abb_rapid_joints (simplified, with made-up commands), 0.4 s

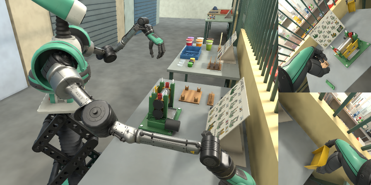R joints 55 56 -31 40 69 -54 -19, 568 -629 133, 0 0 -100, 98 -20 0, 78, tips 15 1 125, 23 94 125, 7 95 125, -9 40 61, -21 40 55. L joints 53 40 -16 103 69 -99 -10, 505 221 333, -1 0 -100, -71 70 1, 24, tips 15 -27 125, 21 -67 125, 4 -66 125, -13 -66 122, -27 -69 109. Torso joints 314. Base. Camera 220 -1010 706, 13 89 -44, 99 -15 -1
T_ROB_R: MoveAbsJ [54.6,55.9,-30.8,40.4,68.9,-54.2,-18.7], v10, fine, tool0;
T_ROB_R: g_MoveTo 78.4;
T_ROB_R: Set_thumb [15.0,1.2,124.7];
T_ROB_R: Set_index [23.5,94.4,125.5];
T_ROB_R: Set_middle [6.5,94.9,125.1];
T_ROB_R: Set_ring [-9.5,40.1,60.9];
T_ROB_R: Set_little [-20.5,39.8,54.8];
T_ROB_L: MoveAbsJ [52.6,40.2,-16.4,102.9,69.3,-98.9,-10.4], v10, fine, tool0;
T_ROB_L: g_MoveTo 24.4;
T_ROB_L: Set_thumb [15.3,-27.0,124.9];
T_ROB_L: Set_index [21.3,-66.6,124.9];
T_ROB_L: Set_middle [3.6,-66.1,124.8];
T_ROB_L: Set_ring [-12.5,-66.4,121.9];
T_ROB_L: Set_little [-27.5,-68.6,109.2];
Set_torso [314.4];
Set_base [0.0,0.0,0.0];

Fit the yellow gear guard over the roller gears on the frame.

T_ROB_R: MoveAbsJ [54.0,57.8,-30.5,44.3,68.5,-56.0,-16.1], v40, fine, tool0;
T_ROB_R: g_MoveTo 63.5;
T_ROB_R: Set_thumb [16.2,27.5,123.9];
T_ROB_R: Set_index [22.5,79.8,126.5];
T_ROB_R: Set_middle [6.3,82.0,124.3];
T_ROB_R: Set_ring [-9.5,40.1,57.9];
T_ROB_R: Set_little [-20.5,39.8,52.8];
T_ROB_L: MoveAbsJ [52.5,40.3,-16.3,103.0,69.4,-98.9,-10.4], v10, fine, tool0;
T_ROB_L: g_MoveTo 24.2;
T_ROB_L: Set_thumb [15.4,-27.0,124.9];
T_ROB_L: Set_ring [-12.5,-66.6,121.9];
T_ROB_L: Set_little [-27.8,-69.1,109.2];
